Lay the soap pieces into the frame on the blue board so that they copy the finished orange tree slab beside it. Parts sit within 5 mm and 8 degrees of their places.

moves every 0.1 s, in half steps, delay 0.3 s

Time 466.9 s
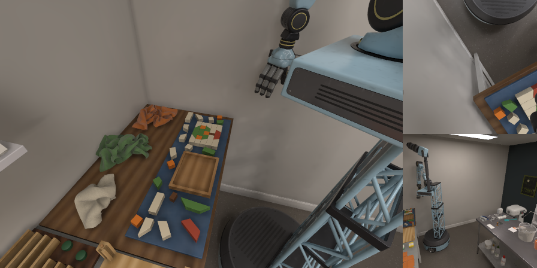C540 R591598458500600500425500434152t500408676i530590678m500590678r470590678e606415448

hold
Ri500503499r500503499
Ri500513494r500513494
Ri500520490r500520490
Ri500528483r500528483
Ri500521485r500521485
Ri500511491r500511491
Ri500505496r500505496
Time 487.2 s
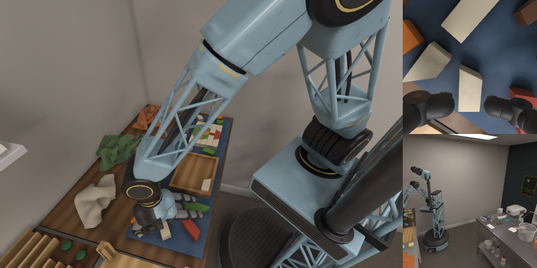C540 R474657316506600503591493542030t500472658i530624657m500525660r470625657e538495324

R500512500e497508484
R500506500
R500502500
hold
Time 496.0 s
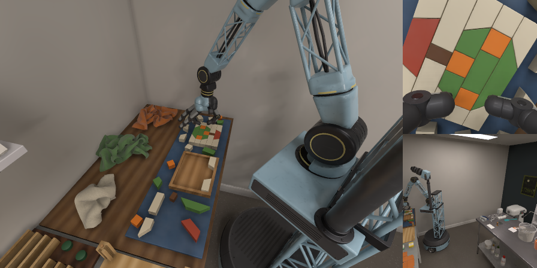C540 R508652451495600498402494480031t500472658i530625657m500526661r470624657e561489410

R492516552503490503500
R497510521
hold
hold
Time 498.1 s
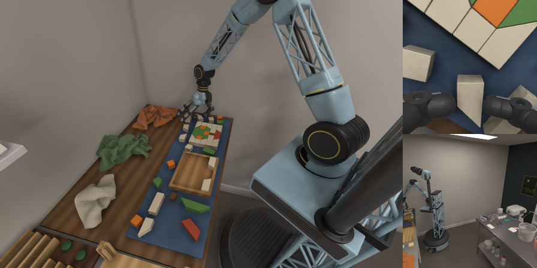C540 R503662478494600497407493464027t500474658i530625657m500524660r470624657e559503430

Rt500500499i500497503m500497498r500497503
Rt500502499i500495504m500496498r500494505
Ri500494505r500493506
Ri500495504r500492506
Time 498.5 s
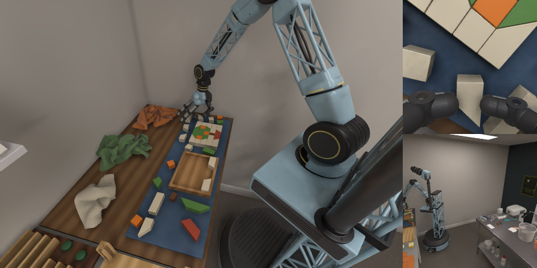C540 R503661478494600498407493464022t500476658i530625657m500521661r470625657e559502430

Ri500494505r500492506
R500496500i500494504m500495498r500493505
R500484500i500495503r500494504
R500468497500502500500t500503499i500496502r500494504
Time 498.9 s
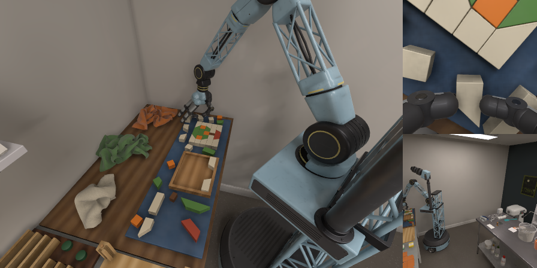C540 R503662478494600498407493464022t500476658i530619662m500520660r470618663e559503430

R498450486i500494504
R492444467500506500500i500494504r500497502e508462451
R486454432500510500500
R478472399500516500500
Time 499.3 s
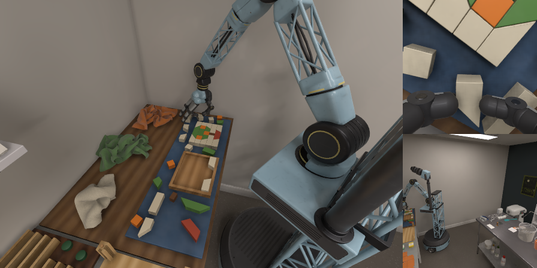C540 R503659478494600498407493464022t500475658i530612667m500520660r470609668e560501429

R476488375500518500500
R473496366499520498500
R472500362499520498500r500498501
R471500363499520498500
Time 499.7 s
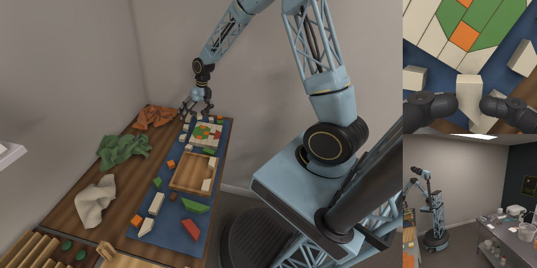C540 R500650465493600498405493471022t500475658i530606670m500520660r470607670e560493417

R472498365500520500500
R475498368498520501500
R475498371497520500500
R476500375497520500500
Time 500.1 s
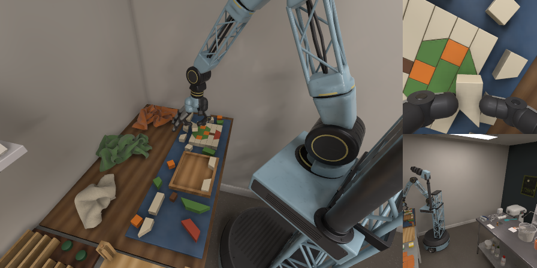C540 R495649438494600499401494485022t500475658i530606670m500520660r470606671e556487401

R474500376499518498500e488492441
R476500378500518500500e494494457
R476502378498518501500e493496471
R474504374498520501500e490500477
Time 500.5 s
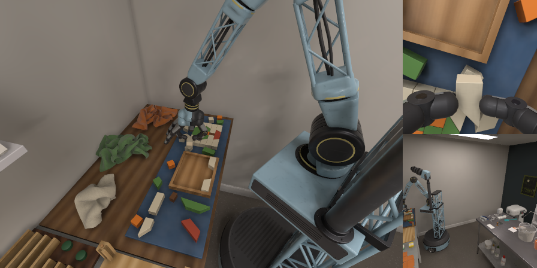C540 R490649411494600500400494500022t500475658i530606670m500520660r470605671e552484386

R476508375497520500500e481504469
R475512381497518500500e473508454
R481512405498514501500e473508454
R488512441500508500500e482506470
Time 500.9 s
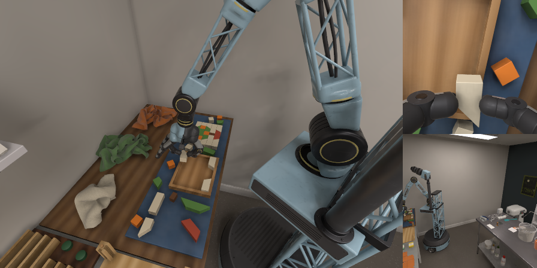C540 R486650386494600501401494513022t500475658i530606670m500520660r470605671e551483378

R496506474500504500500
hold
hold
R500500500498500501500
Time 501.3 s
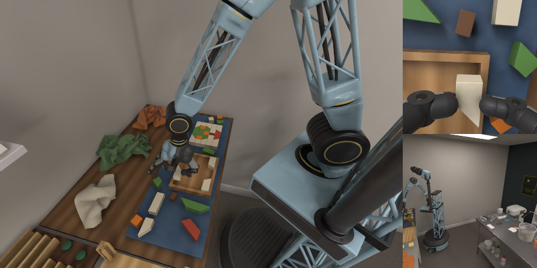C540 R482652366494600501403494523022t500475658i530606670m500520660r470605671e546485369

hold
hold
R500502503499498498500
R498508501499498496500t500502498r500501499
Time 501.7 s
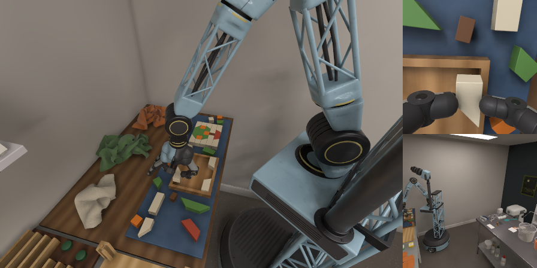C540 R482653365494600501403494524022t500475658i530606670m500520660r470605671e545485368

R498516501i500501499m500496498r500502499
R499522498
R502524499t500502499i500502499r500503499
R500522500i500502499r500502499
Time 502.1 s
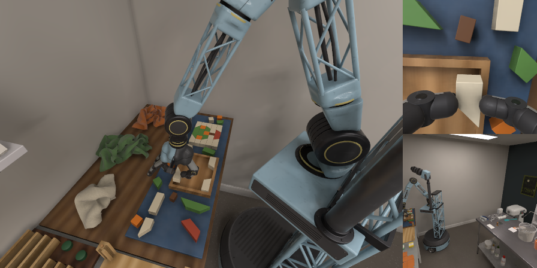C540 R482653365495600500403495523022t500475658i530606670m500520660r470605671e544485369

R500516500
R497510500i500501499r500501499
R496504498
R495502497i500501499
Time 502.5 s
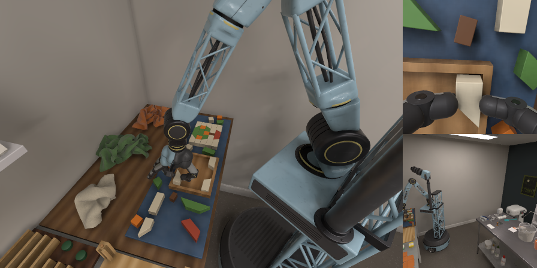C540 R482658365496600500403496523022t500475658i530608669m500520660r470609669e540488369

hold
hold
hold
Rt500501499m500498499
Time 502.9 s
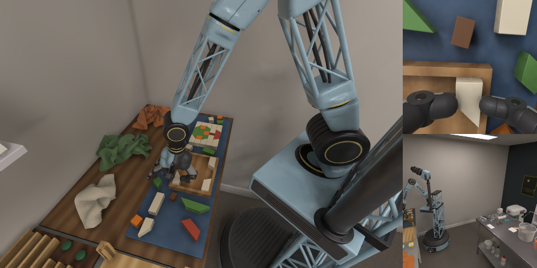C540 R481659365496600500403496523022t500475658i530609668m500520660r470609668e539489369

R500502500t500501500m500499500
Rt500499500m500501500
hold
Rt500498500m500502500
Rt500498500i500501500m500503500r500501499
Rt500497500i500508495m500505500r500508495
Rt500499500i500511492r500511492
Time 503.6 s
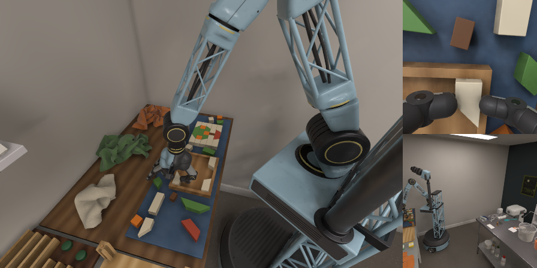C540 R481660365496600500403496523023t500474658i530609668m500520660r470610668e538489369

R500498500i500511492r500510492
R500488500i500508494r500506495
R499478496r500503497
R491466481i500502498r500505496
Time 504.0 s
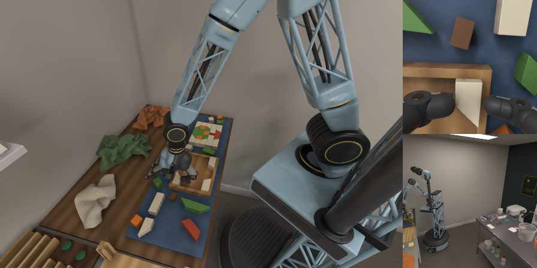C540 R481660365496600500403496523030t500472658i530618663m500525660r470618663e538489369

R481464460r500504496
R464472425501500502500i500502498
R450486397502500506500i500503497
R442500376502498506500
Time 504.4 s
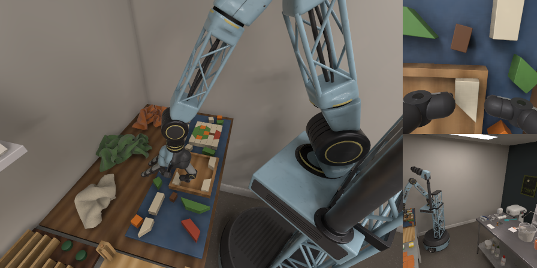C540 R479655362495600500403495523030t500472658i530623659m500526660r470622660e541487368

R439508370502498506500
R443516377502500506500
R449520393501500507500
R465518427
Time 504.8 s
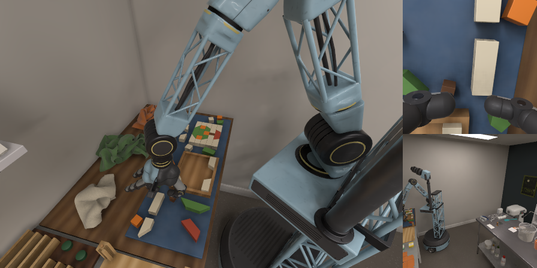C540 R470652341493600502403493523030t500472658i530622659m500526660r470624657e539488357

R481514460
R494506487
hold
hold
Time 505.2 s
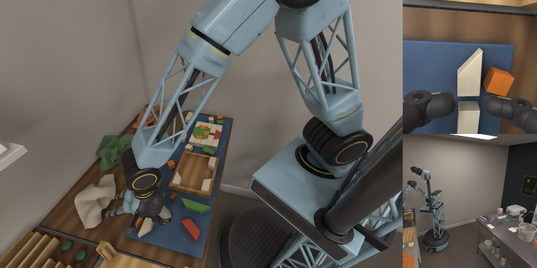C540 R461656321490599503403490523030t500472658i530622659m500526660r470624657e532494343

hold
R500500500
R499506498
R499518496
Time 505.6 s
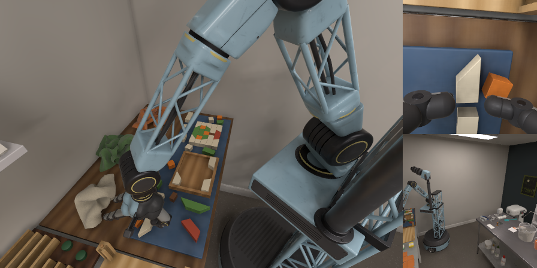C540 R460657320489599502403489523030t500472658i530622659m500526660r470624657e531495342

R500526494
R502526496
R502516499
R501508502
hold
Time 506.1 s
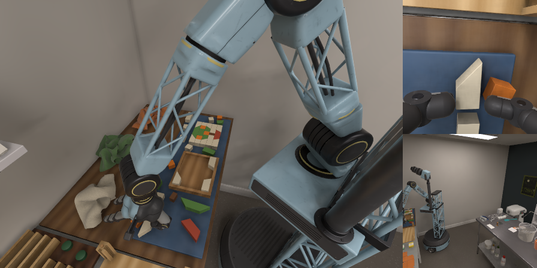C540 R460660320489599502403489523030t500472658i530622659m500526660r470624657e530497340

hold
Rt500504500i500503497m500497500
Rt500505500m500495500
hold
Rt500504500i500503497m500495500
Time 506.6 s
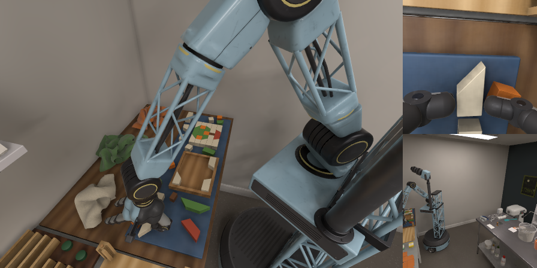C540 R460662319489599502403489523030t500472658i530622659m500525660r470624657e528498340

Rt500499499m500499499
Rt500500499i500501499m500497499r500495504
R500500500i500499501r500494505
Rt500502499i500498502m500497499r500493505
Ri500498502r500494505
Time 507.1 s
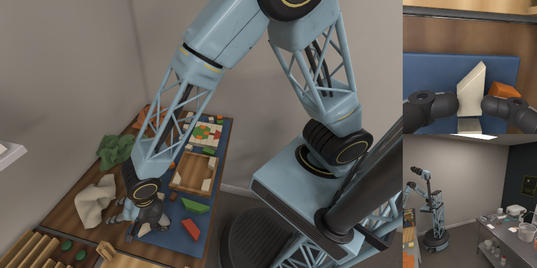C540 R460662320489599502403489523022t500476658i530621660m500522660r470624657e528498340

Rm500497499r500495504
Ri500498501r500496503
R500492500i500499501m500496498r500494504
R500478500i500499500r500494504
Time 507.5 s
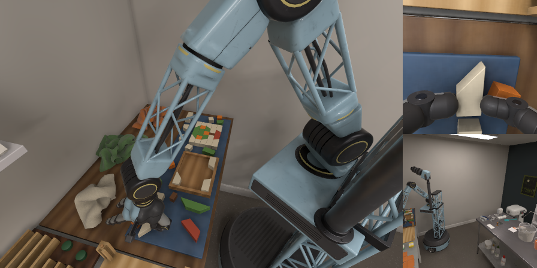C540 R460662319489599502403489523022t500476658i530619662m500521660r470617663e528498340

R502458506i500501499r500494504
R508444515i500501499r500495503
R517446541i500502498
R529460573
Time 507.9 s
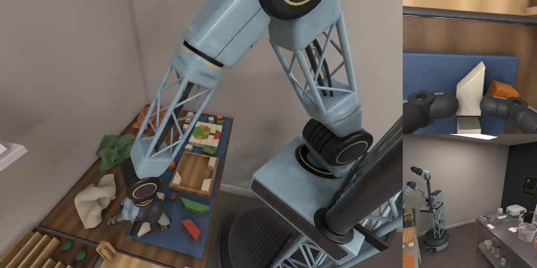C540 R460660319489599502403489523022t500476658i530614666m500521660r470611667e529497340

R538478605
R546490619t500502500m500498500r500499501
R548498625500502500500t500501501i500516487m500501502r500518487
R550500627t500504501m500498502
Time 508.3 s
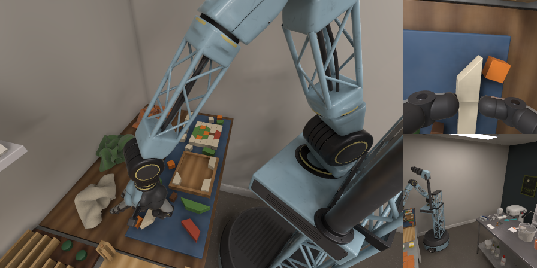C540 R463650327489599502403489522018t500477657i530609669m500518658r470606670e537490347

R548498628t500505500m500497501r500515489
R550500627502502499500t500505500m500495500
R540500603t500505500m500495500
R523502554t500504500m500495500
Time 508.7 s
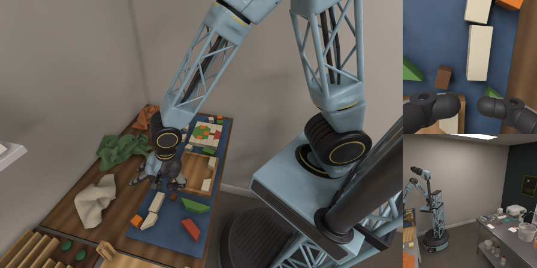C540 R472649352489599502403488523016t500478658i530616664m500518660r470619661e544485360

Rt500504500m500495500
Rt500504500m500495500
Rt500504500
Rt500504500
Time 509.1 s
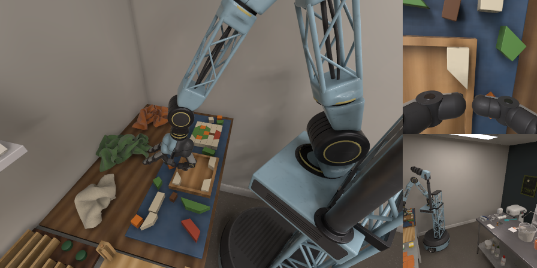C540 R480649373489599502404489524005t500484658i530620661m500512660r470625657e549483371

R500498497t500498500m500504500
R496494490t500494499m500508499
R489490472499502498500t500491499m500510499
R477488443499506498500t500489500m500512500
